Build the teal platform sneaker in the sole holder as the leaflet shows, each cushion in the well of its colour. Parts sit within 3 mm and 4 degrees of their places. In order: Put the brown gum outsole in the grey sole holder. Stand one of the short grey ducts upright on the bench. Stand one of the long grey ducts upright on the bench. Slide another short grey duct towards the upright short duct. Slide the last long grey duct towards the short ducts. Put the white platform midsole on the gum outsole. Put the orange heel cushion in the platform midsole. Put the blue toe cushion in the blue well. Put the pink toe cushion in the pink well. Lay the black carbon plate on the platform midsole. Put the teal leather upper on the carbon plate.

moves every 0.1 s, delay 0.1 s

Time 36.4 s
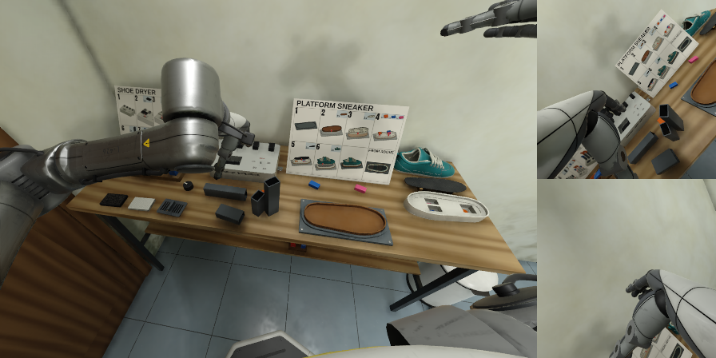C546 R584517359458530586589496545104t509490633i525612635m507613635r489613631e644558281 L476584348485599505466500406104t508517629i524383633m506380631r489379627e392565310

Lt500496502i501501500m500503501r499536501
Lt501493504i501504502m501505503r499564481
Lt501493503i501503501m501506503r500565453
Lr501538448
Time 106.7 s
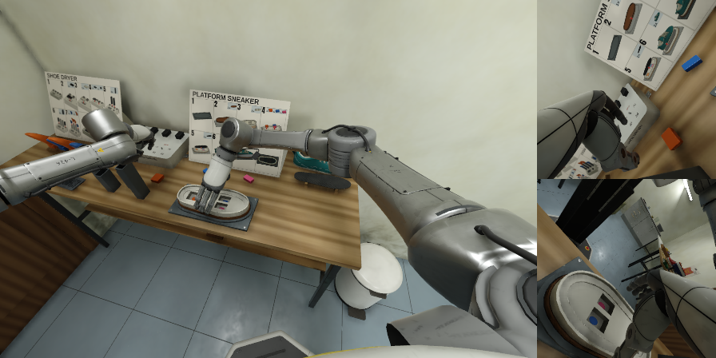C546 R451637362466593510470500404104t508486631i525616633m507616634r489617629e547575345 L382623399459590513470500405035t513485634i516414635m507453580r489456571e365566286

R501484499
hold
hold
R501499499
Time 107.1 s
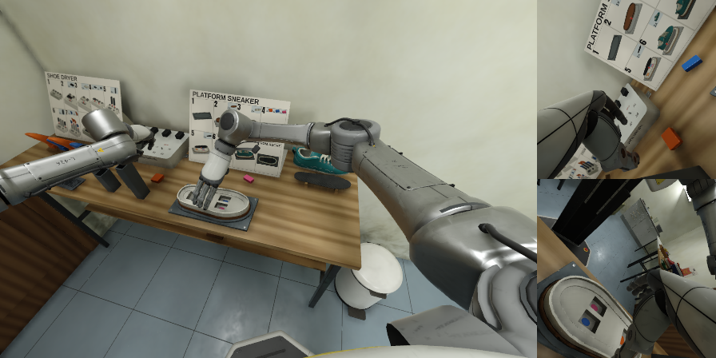C546 R451633362466593510471500404104t508486631i525616633m507616634r489617629e547573345 L382623399459590513470500405035t513485634i516414635m507453580r489456571e365566286

hold
R503499499501498500500t500503502i500498502m500496502r500496502 L501503499
R506499500502495498500t501506503i500494503m500492502r500492502 L501510499500500501500
R510498502504492496500t501510502i500491502m500490501r500490501 L502520498500500502500
R513498504505488495500t502511501i500489501m500489500r500489500 L504528497501500504500
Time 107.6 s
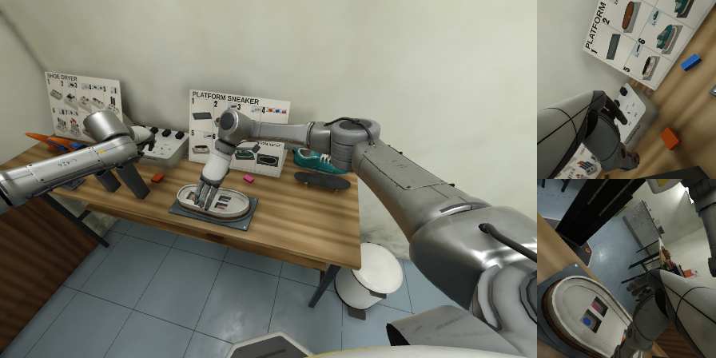C546 R452633363467594510474501403104t508488632i525614634m507613635r489613631e547572345 L382625399458590513470500405035t513485634i516414635m507453580r489456571e366567286

R517499504507485495500t501509500i500490500m500489500r500490500 L505530497501500504500
R518499503508484494500t500503500i500495500m500495500r500494500 L504529498
R519497504508484494500t500503500i500495500m500496500r500495500 L503523498501500501500
R519498504507483494500t501505500i500496500 L502517498501500501500
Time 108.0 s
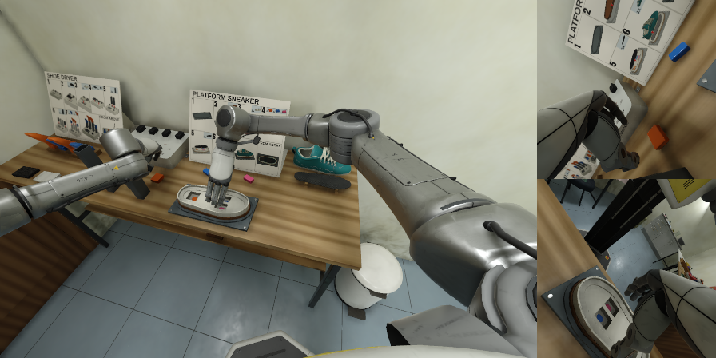C546 R459633365471595513494512401085t510499634i525601635m507600635r489601631e545567346 L383638398455588514470499405035t513485634i516414635m507453580r489456571e368575286

R519498504507483495500t500508501i500496501m500498500 L502511498
R520499505507483495500t500501500i500499500
R521498506506483495500t500501500
R522498505506482496500t500499500
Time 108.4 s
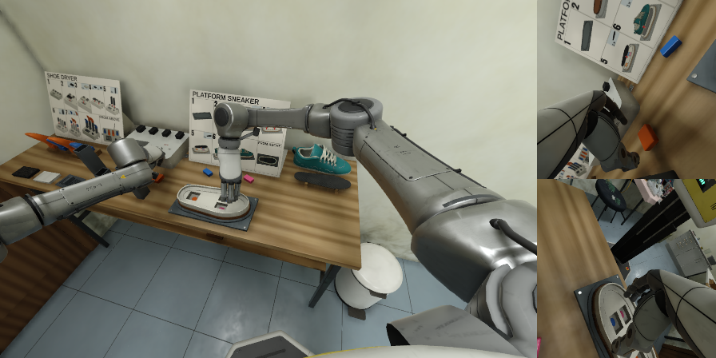C546 R468633368474595517524523406077t511505634i525597636m507598635r489598631e546560347 L384643398454588514470500404035t513485634i516414635m507453580r489456571e370579286

R521498505505482496500
R522499505505482495500
R522499506504482495500
R522498506504482495500
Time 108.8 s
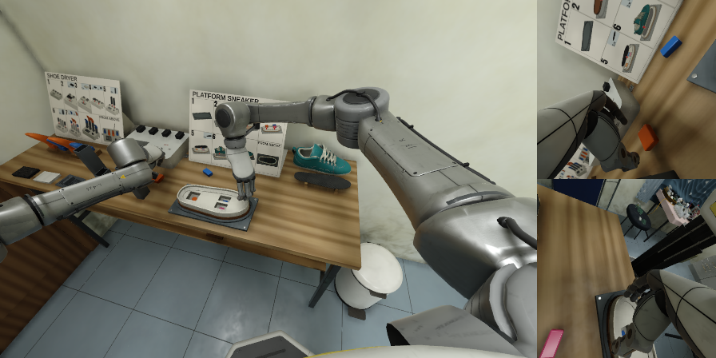C546 R477632370475595517550528418077t511504634i525598635m507598635r489598631e548555348 L384643398454588514470500405035t513485634i516414635m507453580r489456571e370579286

R522499506503482495500
R522499506503483495500
R522498506503483494500
R522498506502482493500
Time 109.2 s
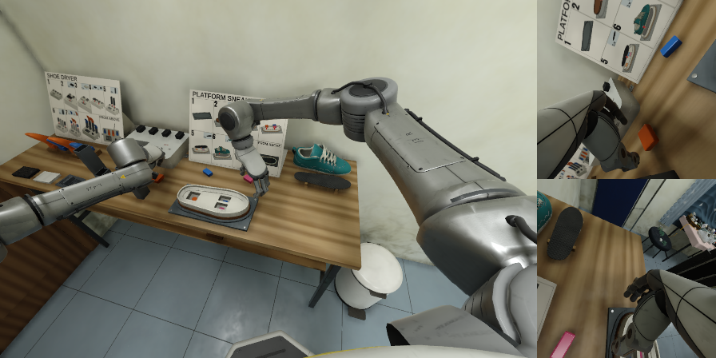C546 R485632373477596516569528433077t511504634i525598635m507598635r489598631e550552348 L384643398454588514470500405035t513485634i516414635m507453580r489456571e370579286

R521499506502482493500
R520499506502483493500
R521499506503483492500
R520499505503483492500
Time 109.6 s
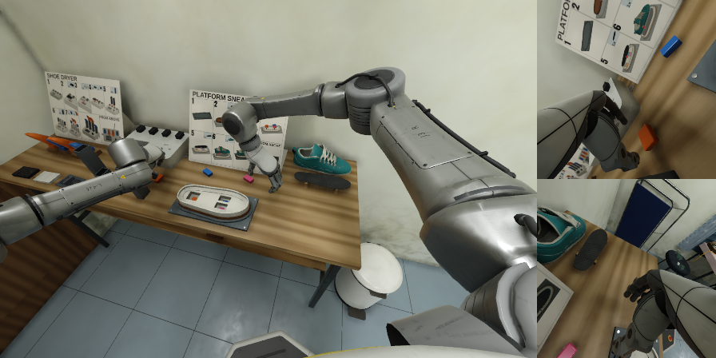C546 R494632376483598513587522455077t511504634i525598635m507598635r489598631e551548348 L383643398454588514470500405035t513485634i516414635m507453580r489456571e370579286

R520499505503483492500
R520499505504483492500
R520499504505484492500
R520499504505484492500
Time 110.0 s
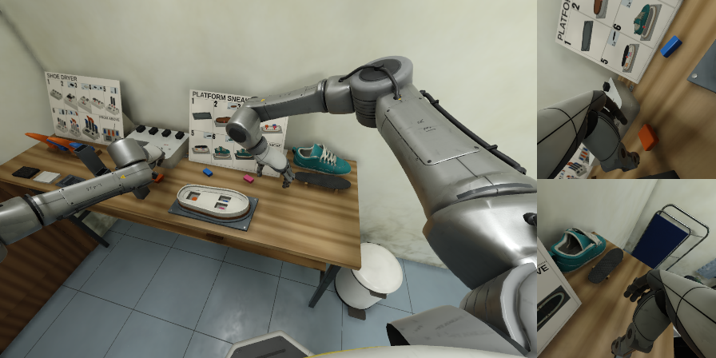C546 R503632379490598515597513480077t511504634i525598635m507598635r489598631e553544348 L384643398454588514470500405035t513485634i516414635m507453580r489456571e370579286

R519499504505483493500
R520500505505483494500
R520499505505483494500
R520500504505483495500
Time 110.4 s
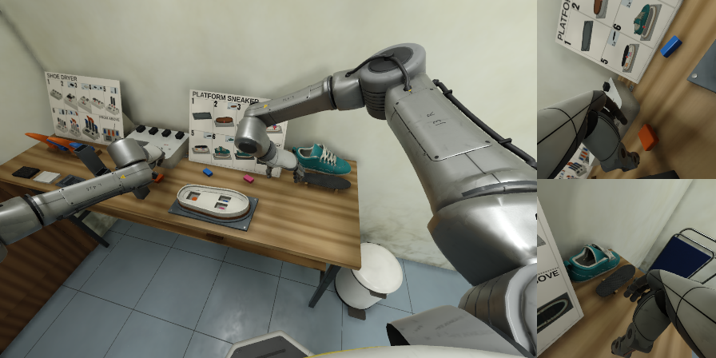C546 R511632381496598520600503506077t511504634i525598635m507598635r489598631e557539348 L384643398454588514470500405035t513485634i516414635m507453580r489456571e370579286

R521500504505482495500
R521501504504482496500
R521501505504482497500
R522502505503482498500
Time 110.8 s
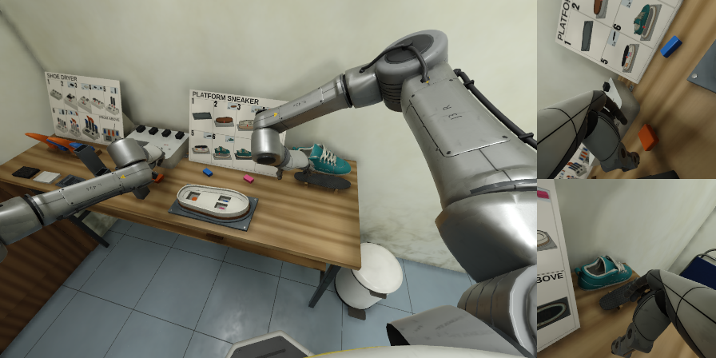C546 R520633384496597526594495533077t511504634i525598635m507598635r489598631e563534347 L383643398454588514470500405035t513485634i516414635m507453580r489456571e370579286

R522502505502482498500
R522503506501481498500
R521504506501481499500e524491493
R521504505500481499500
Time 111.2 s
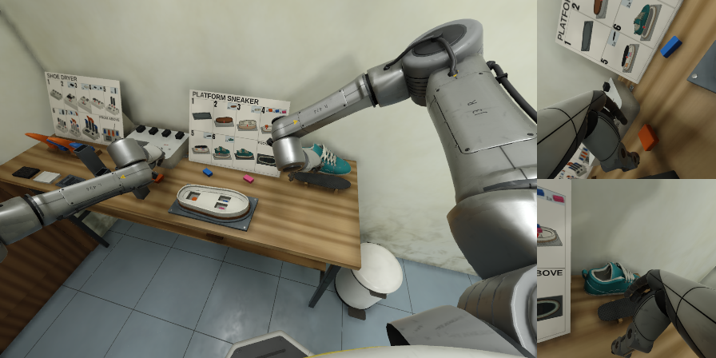C546 R530634387491596527579491560077t511504634i525598635m507598635r489598631e576530344 L383643398454588514470500405035t513485634i516414635m507453580r489456571e369579286

R521504506498482498500 L500499499
R522504506497482498500
R521505506497482498500
R520506506496482498500
